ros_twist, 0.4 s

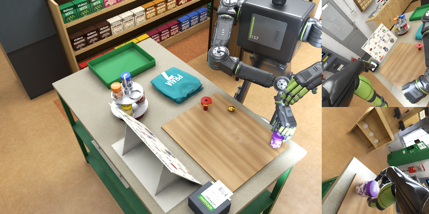R 410 249 903, 30 -15 -94, 46 89 1, 32, tips 15 14 124, 15 78 125, 6 44 74, -10 40 66, -21 39 59. L 466 272 1202, -1 0 -100, -77 64 0, 96, tips 15 12 123, 21 -106 124, 4 -106 125, -13 -107 122, -28 -104 102. Base. Camera 1328 368 1955, -53 -44 -73, -60 80 -6

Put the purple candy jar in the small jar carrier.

right_twist: {linear: {x: 0.000, y: 0.000, z: 0.000}, angular: {x: 0.00, y: 0.00, z: 0.00}}
right_gripper: {position: 0.028}
right_thumb: {thumb_x: 0.002, thumb_y: 0.011, thumb_z: 0.000}
right_index: {index_x: 0.001, index_y: -0.001, index_z: 0.000}
right_middle: {middle_x: 0.000, middle_y: 0.000, middle_z: 0.000}
right_ring: {ring_x: 0.000, ring_y: 0.000, ring_z: 0.000}
right_little: {little_x: 0.000, little_y: 0.000, little_z: 0.000}
left_twist: {linear: {x: 0.000, y: 0.000, z: 0.000}, angular: {x: 0.00, y: 0.00, z: 0.00}}
left_gripper: {position: 0.096}
left_thumb: {thumb_x: 0.000, thumb_y: 0.000, thumb_z: 0.000}
left_index: {index_x: 0.000, index_y: 0.000, index_z: 0.000}
left_middle: {middle_x: 0.000, middle_y: 0.000, middle_z: 0.000}
left_ring: {ring_x: 0.000, ring_y: 0.000, ring_z: 0.000}
left_little: {little_x: 0.000, little_y: 0.000, little_z: 0.000}
cmd_vel: {linear: {x: 0.000, y: 0.000}, angular: {z: 0.000}}
